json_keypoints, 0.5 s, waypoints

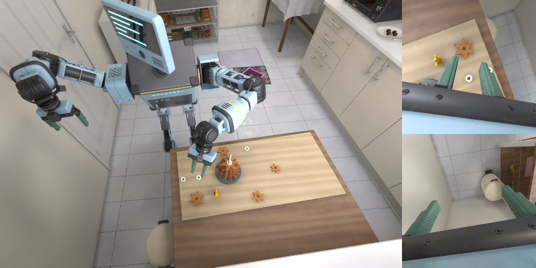R 392 -408 1152, 0 0 -100, 0 100 0, 110. L 620 95 974, 40 -28 -87, -57 -82 0, 38. Base. Camera 973 90 1769, -57 5 -82, 16 99 -5
{"right": {"points": [391.7, -407.8, 1272.0, 391.8, -472.7, 1151.9, 391.8, -342.7, 1152.0]}, "left": {"points": [572.2, 128.7, 1078.7, 603.6, 70.9, 974.2, 636.8, 118.4, 974.0]}, "base": [0.0, 0.0, 0.000]}

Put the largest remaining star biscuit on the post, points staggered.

{"right": {"points": [391.8, -406.9, 1272.2, 391.9, -471.9, 1152.2, 391.9, -341.9, 1152.2]}, "left": {"points": [576.2, 116.9, 1057.6, 604.9, 53.2, 952.0, 645.5, 123.2, 951.8]}, "base": [0.1, 0.5, 0.000]}
